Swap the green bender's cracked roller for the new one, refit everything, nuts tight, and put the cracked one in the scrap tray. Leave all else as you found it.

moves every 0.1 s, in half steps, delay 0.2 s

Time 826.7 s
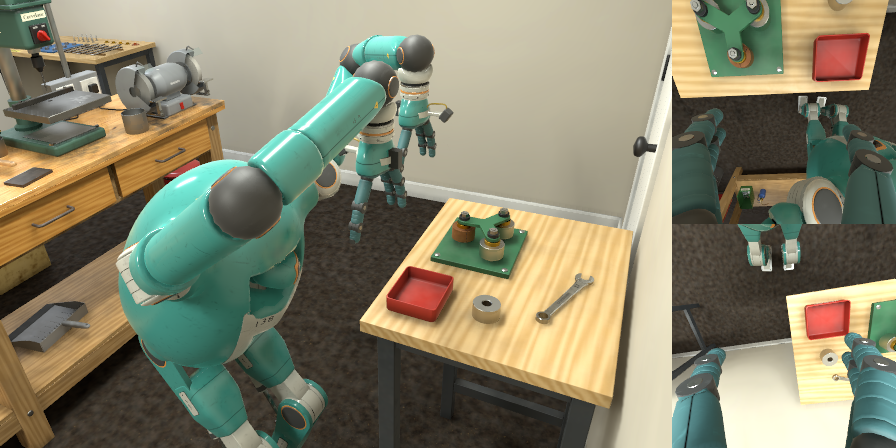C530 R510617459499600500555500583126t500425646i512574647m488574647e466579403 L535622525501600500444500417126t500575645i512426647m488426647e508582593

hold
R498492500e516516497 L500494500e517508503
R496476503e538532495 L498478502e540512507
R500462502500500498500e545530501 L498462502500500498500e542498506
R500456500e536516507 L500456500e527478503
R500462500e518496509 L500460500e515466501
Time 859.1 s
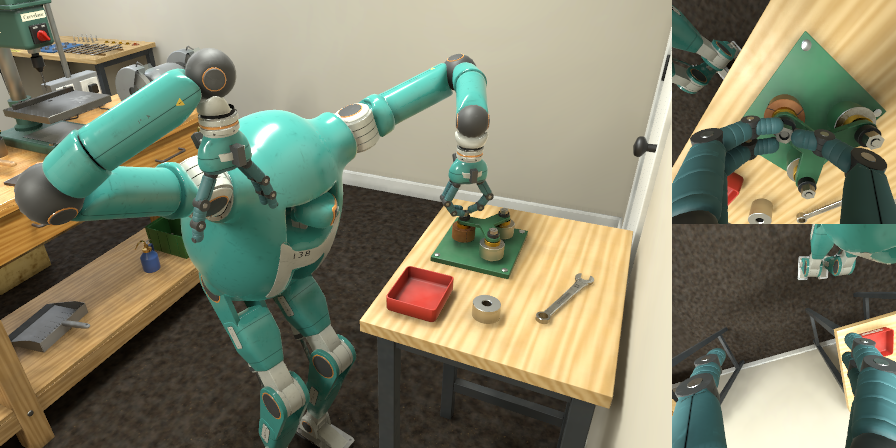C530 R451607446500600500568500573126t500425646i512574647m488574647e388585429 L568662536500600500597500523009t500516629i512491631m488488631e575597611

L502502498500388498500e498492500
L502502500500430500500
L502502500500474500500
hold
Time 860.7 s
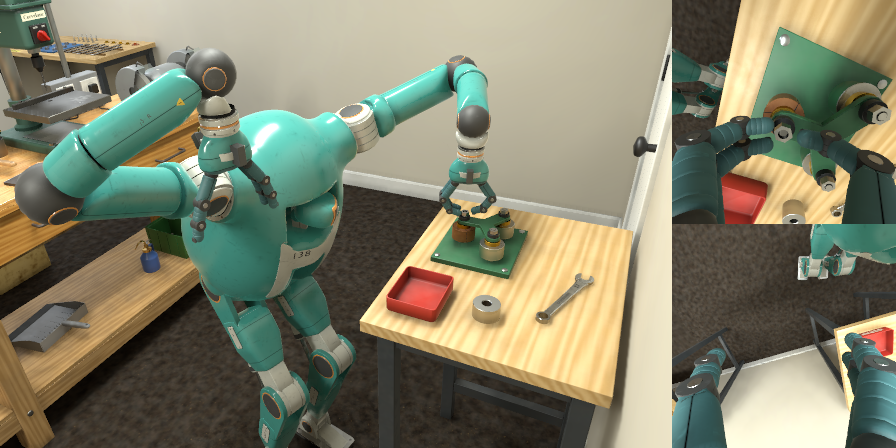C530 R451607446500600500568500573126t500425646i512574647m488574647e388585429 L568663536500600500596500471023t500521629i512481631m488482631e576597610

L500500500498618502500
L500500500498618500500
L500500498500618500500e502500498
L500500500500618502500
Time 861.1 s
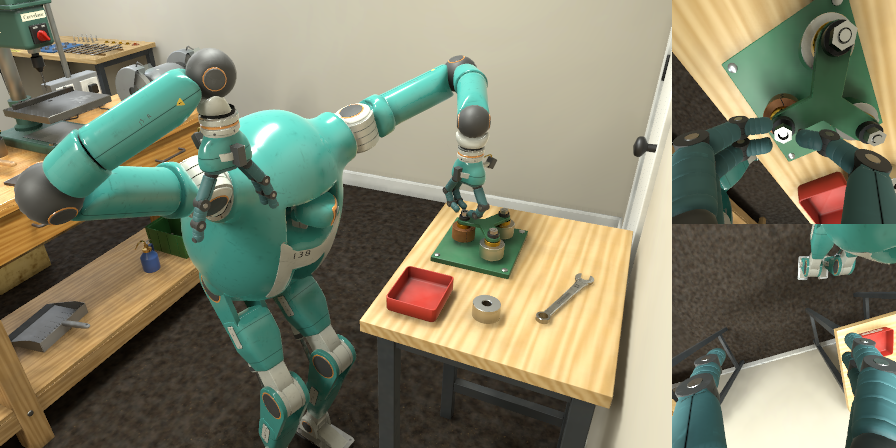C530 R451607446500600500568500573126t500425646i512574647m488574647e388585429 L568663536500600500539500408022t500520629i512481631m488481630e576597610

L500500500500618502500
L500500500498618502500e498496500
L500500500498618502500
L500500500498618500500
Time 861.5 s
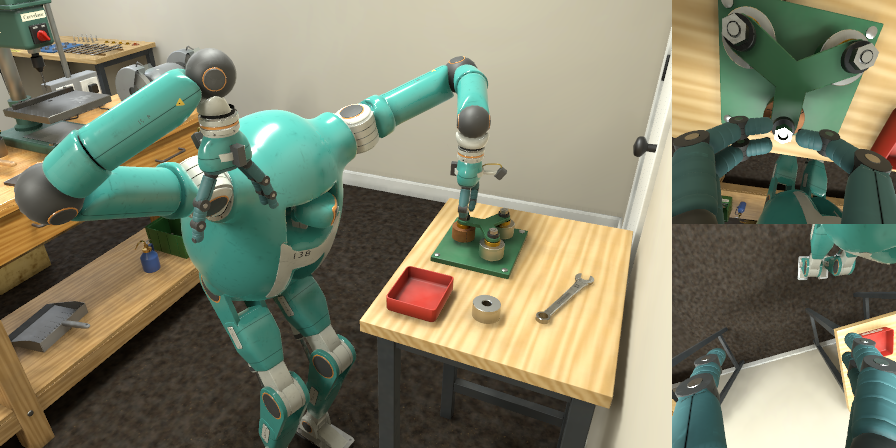C530 R451607446500600500568500573126t500425646i512574647m488574647e388585429 L568663536500600500453500412022t500520629i512481631m488481630e576598610

L498500500498618500500
L500500500500618502500
L500500500500618502500
L500500500498618502500e498496500
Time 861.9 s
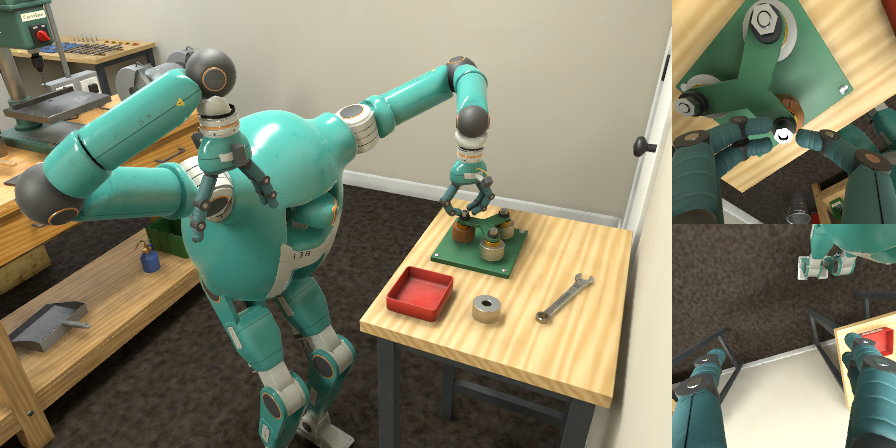C530 R451607446500600500568500573126t500425646i512574647m488574647e388585429 L568662536500600500402500480022t500520629i512481631m488481630e576598610

L500500500498618502500
L500500500498618500500
L500500502500618500500
L500500502500618500500
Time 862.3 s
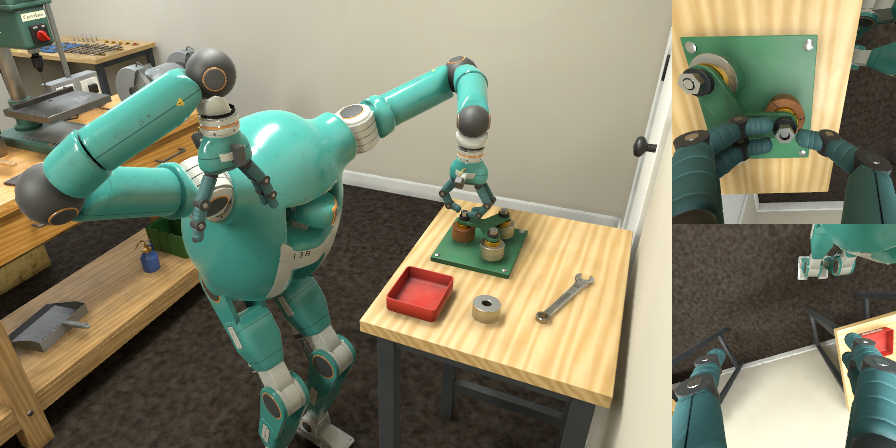C530 R451607446500600500568500573126t500425646i512574647m488574647e388585429 L568662536500600500422500563022t500520629i512481631m488481630e576598610

L500500500500612502500
L500500500500570502500
hold
L500500500500504500500
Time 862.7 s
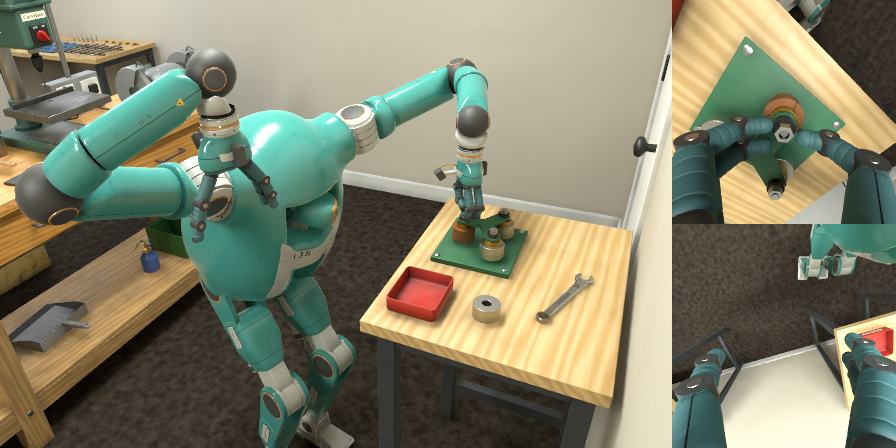C530 R451607446500600500568500573126t500425646i512574647m488574647e388585429 L568662536500600500493500600022t500520629i512481631m488481630e576599610

hold
hold
Lt500496500i500504500m500504500
Lt500495500i500505500m500505500
Li500505500
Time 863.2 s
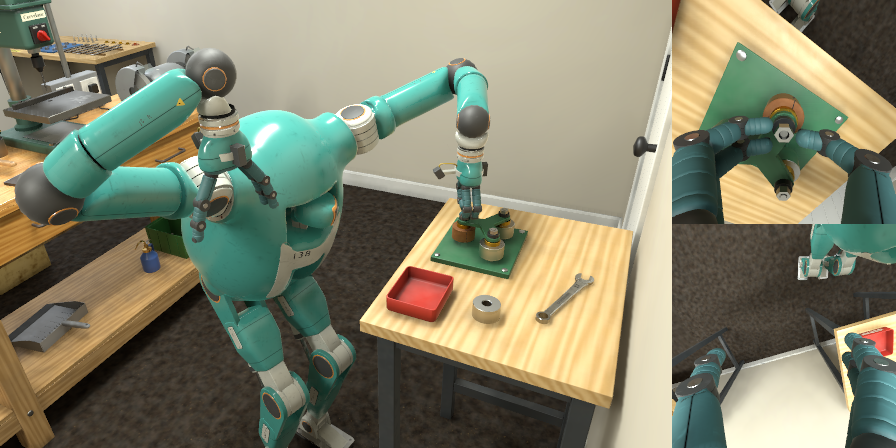C530 R451607446500600500568500573126t500425646i512574647m488574647e388585429 L568663536500600500498500600022t500520629i512481631m488481630e576599610

Lt500499500i500505500m500505500
Lt500502500i500505500m500505500
Li500505500m500505500
Li500505500m500505500
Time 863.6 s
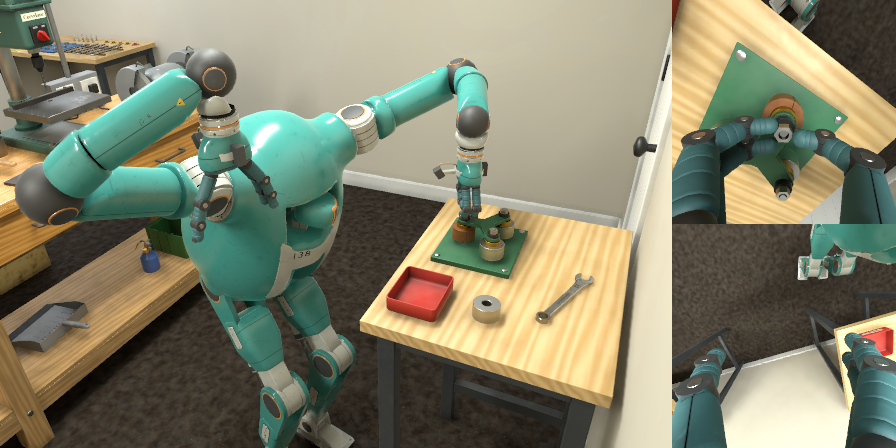C530 R451607446500600500568500573126t500425646i512574647m488574647e388585429 L568663536500600500498500600013t500516629i512486631m488486630e576599610

Lt500499500i500501500m500500499
Lt500496499i500502499m500501499
Lt500493497i500503497m500503497
L500500502500492500500t500493497i500505497m500505498
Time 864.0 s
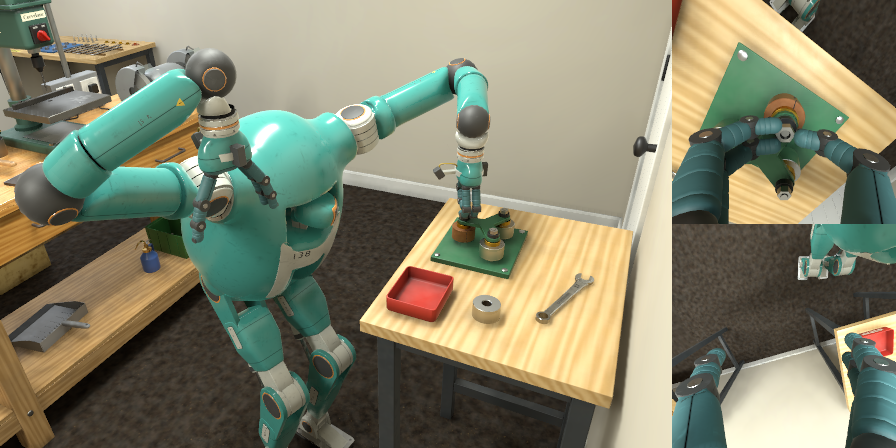C530 R451607446500600500568500573126t500425646i512574647m488574647e388585429 L568662536500600500498500600011t500518630i512490631m488490631e576599610

L500500500500450500500i500506496e498494500
L500500500500406498500t500494497i500507496m500507497
L500500500500386498500
L500502500500382500500
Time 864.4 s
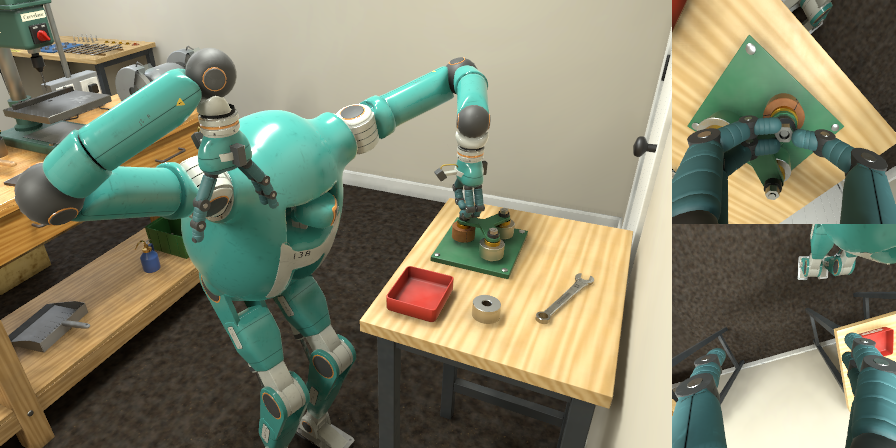C530 R451607446500600500568500573126t500425646i512574647m488574647e388585429 L568662536500600500473500596010t500516629i512489631m488489631e576599610

L500502500502380500500
L500502498502380498500e500492498
L500502498502382498500
L500500498500382498500
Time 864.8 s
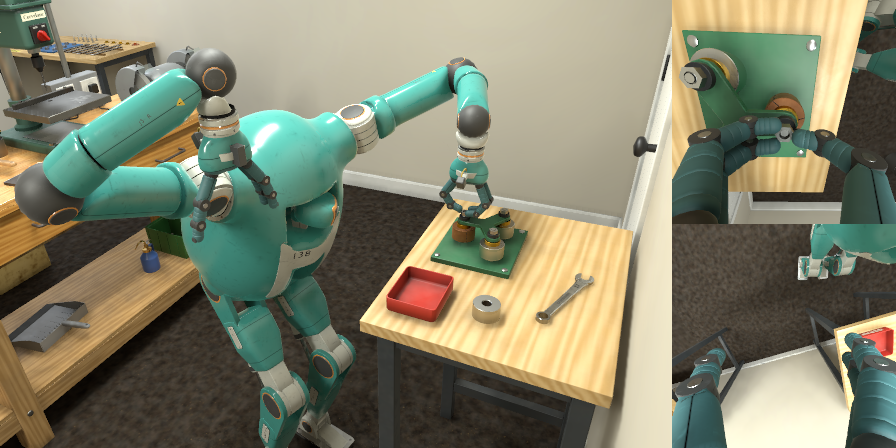C530 R451607446500600500568500573126t500425646i512574647m488574647e388585429 L568662536500600500408500540010t500516629i512489631m488489631e576599610

L500502498500382498500
L500502498500380498500
L500500498500380498500
L500502498500382500500e498494498
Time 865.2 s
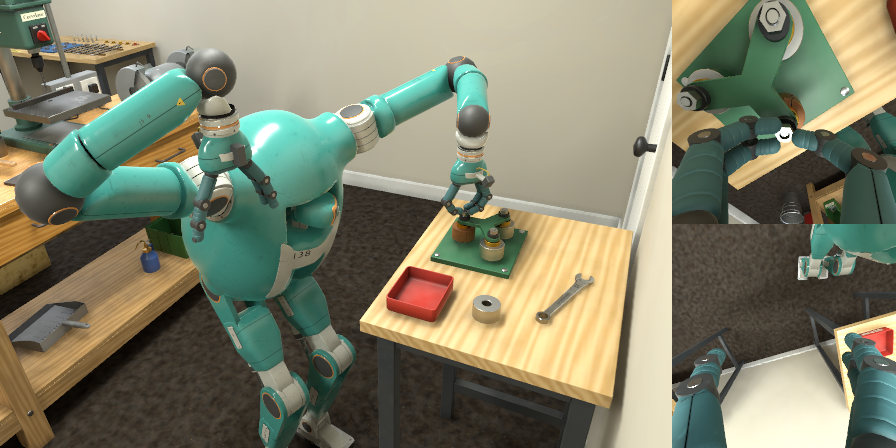C530 R451607446500600500568500573126t500425646i512574647m488574647e388585429 L568662536500600500411500454010t500516629i512489631m488489631e576598610

L500502498500382500500
L502500498502380498500
L502502498502380498500
L502502498502382498500
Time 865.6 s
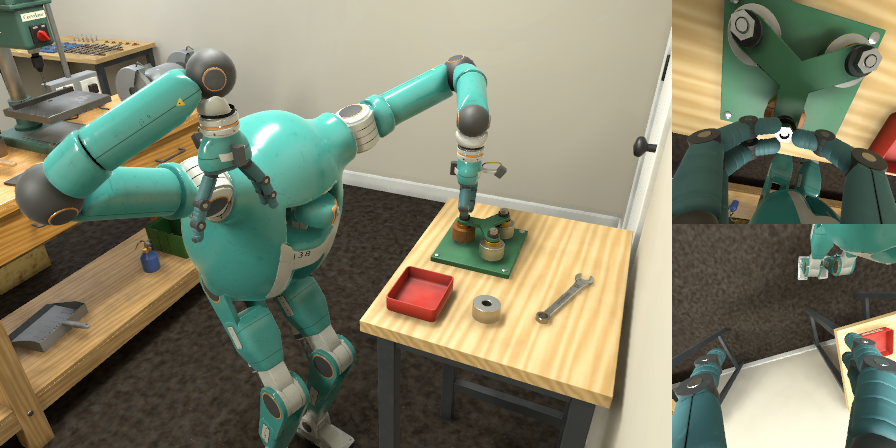C530 R451607446500600500568500573126t500425646i512574647m488574647e388585429 L568662536500600500480500402010t500516629i512489631m488489631e576597611

L502502498500382498500
L502502498500380498500e498494500
L502502498500380498500
L502502498502382500500
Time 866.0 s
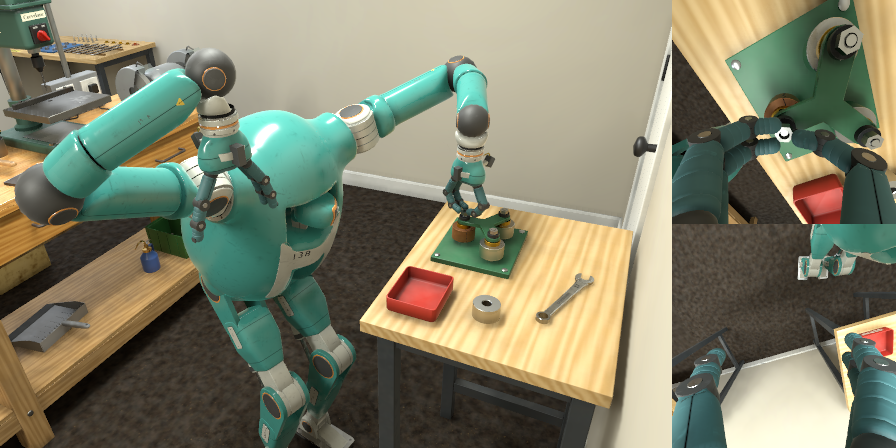C530 R451607446500600500568500573126t500425646i512574647m488574647e388585429 L568662536500600500563500422010t500516629i512489631m488489631e576598610

L502502500502382500500
L502502500500380498500
L502502500500380498500e498496500
L502502500502380498500
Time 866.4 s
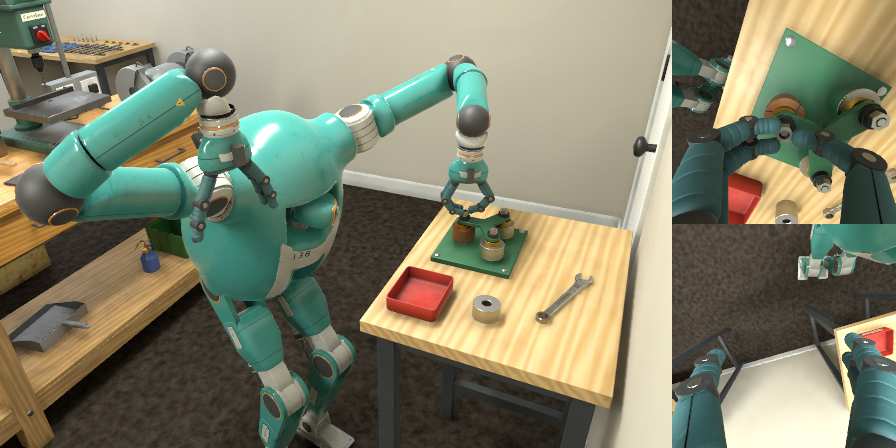C530 R451607446500600500568500573126t500425646i512574647m488574647e388585429 L568662536500600500600500500010t500516629i512489631m488489631e576597610

L502502500502380500500
L502502500500390500500
L500502500500430500500
hold
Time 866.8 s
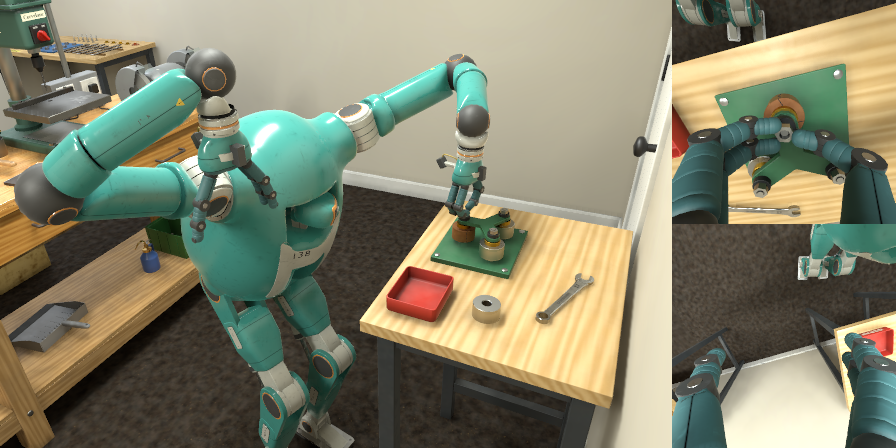C530 R451607446500600500568500573126t500425646i512574647m488574647e388585429 L568662536500600500563500578010t500516629i512489631m488489631e576597610

L500502500500496500500
hold
hold
L500502500500506500500t500495498i500505497m500505497
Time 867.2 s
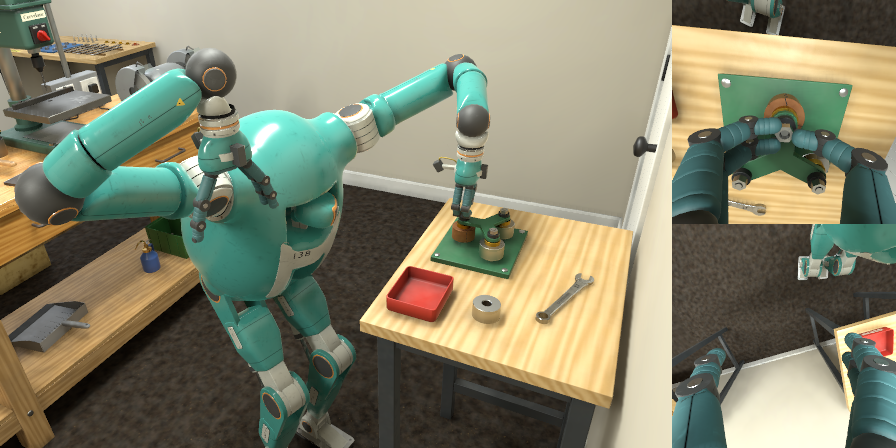C530 R451607446500600500568500573126t500425646i512574647m488574647e388585429 L568662536500600500545500589010t500516629i512490631m488490631e576597610

L500502500500516500500t500498499i500502499m500502499
L500502500500554500500t500501500i500499500m500499500e498492500
L502502500500594502500t500502500i500498500m500498500
L502502500500614502500t500504500i500496500m500496500
